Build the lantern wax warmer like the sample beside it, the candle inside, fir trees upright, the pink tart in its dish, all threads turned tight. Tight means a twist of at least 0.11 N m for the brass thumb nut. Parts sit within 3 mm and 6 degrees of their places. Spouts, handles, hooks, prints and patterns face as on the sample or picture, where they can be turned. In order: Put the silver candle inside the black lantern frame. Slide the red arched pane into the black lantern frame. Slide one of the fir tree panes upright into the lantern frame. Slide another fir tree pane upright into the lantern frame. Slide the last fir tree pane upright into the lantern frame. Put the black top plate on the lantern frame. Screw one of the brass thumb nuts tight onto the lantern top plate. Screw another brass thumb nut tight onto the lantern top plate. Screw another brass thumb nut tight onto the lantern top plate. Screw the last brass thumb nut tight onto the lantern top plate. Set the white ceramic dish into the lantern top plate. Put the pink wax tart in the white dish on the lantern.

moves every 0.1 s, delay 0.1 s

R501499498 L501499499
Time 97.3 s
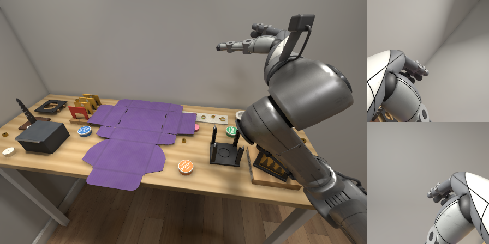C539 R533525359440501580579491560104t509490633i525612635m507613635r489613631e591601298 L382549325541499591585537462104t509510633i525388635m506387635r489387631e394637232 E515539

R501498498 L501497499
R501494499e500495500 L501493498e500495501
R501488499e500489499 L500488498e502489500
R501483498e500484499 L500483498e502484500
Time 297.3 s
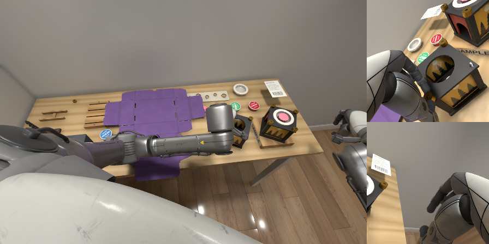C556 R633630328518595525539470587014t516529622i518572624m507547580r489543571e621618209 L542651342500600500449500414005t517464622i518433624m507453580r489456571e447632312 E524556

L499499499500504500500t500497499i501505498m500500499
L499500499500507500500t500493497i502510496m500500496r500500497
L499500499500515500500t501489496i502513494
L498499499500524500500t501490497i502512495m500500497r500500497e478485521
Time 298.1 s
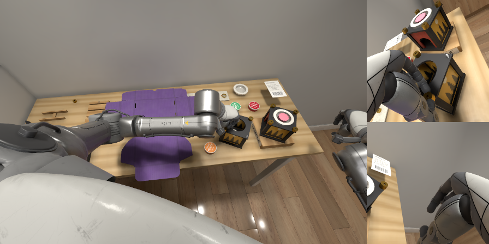C556 R633630327518595525539469587014t516529622i518572624m507547580r489543571e621619209 L542651342498600501406499466004t517464622i519435623m507452574r489456566e435621326 E524556

L499499500499554499500t501489496m500500497r500499497
L500499500499553500500t501489497m500500497r500499497e514448540
L500499500499553500500t501489497m500500497
L500499500498553500500t501489497m500499497r500499498e539469522
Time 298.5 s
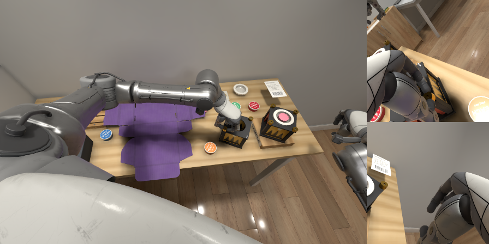C556 R633630327518595525539469587014t516529622i518572624m507547580r489543571e621619209 L542652342499600502411498545004t517464622i519435623m507452570r489455562e433599345 E524556

L500499500498554500500
L500499499499554500500
L500499499500554501500
L500499499500552501500
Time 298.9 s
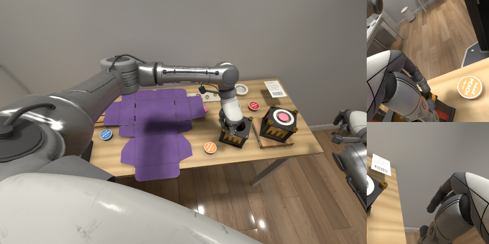C556 R633630327518595525539470587014t516529622i518572624m507547580r489543571e621619209 L542652342501600501471500596004t517463622i519435623m507451568r489454560e451588352 E524556

L500498499500544501500
L499498499500533501500
L499499499500519501500
hold
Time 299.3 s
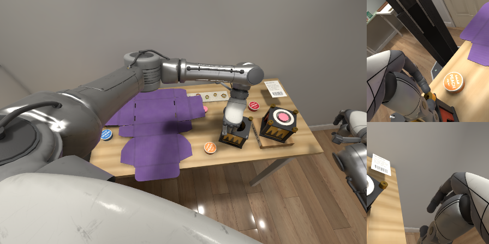C556 R633630327518595525539470587014t516529622i518572624m507547580r489543571e620619209 L542651342501600500529500596004t517463622i519435624m507451568r489454560e469584351 E524556

hold
Lt501492497i501508496r500499500
L499499499500498501500t500497499i500503499
L499498499500492501500t500501500i500499500r500501500
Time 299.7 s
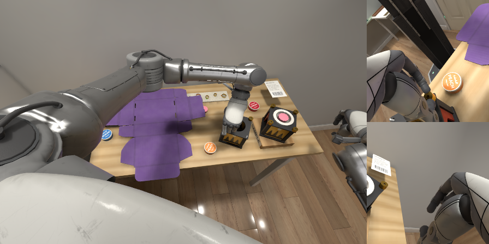C556 R633630327518595525539470587014t516529622i518572624m507547580r489543571e621619209 L542651342500600500530500595004t517464622i519435624m507451568r489454560e471584351 E524556

L499497499500485500500r500501500
L499496500500470499500t500501500i500499500
L498496501501456499500t500501500i500499500e459507504
L497497500500451500500t500503500i500497500e453508502
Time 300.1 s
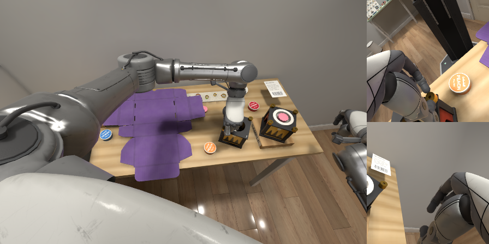C556 R633630327518595525539470587014t516529622i518572624m507547580r489543571e620619209 L542650342499600501497499600006t517465622i519433624m507451568r489455560e464585352 E524556

L497499500500449499500t500504500i500496500m500500501r500500501
L498500500500449499500i499497500m500501506r500501505
L498499500500449499500m500502508r500501506
L498499499500449498500m500502508r500501506
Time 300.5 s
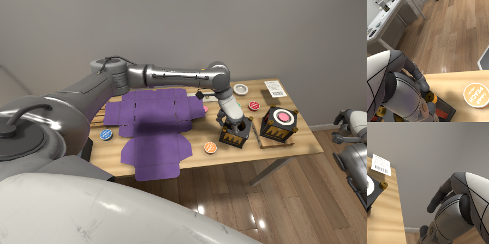C556 R633630327518595525539469587014t516529622i518572624m507547580r489543571e621618209 L542650343498600500428498570011t517469622i518430624m507452571r489455563e444589352 E524556

L498499498501449498500m500500506r500501506e469533476
L499499498501450499500m500500504
L499500498501450499500m500499503r500500503
L499500499501449499500
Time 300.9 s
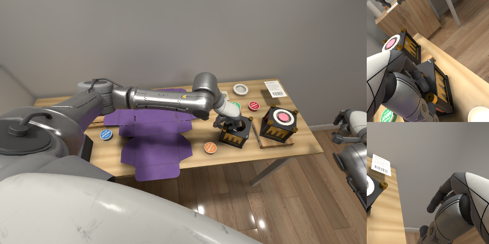C556 R633630327518595525539470587014t516529622i518572624m507547580r489543571e621618209 L542650342498600499400498501011t516469622i518430624m507453579r489457570e431602343 E524556

L499500499502449499500r500500501
L499500498502448500500
L499501498501450500500
L499502498501458500500
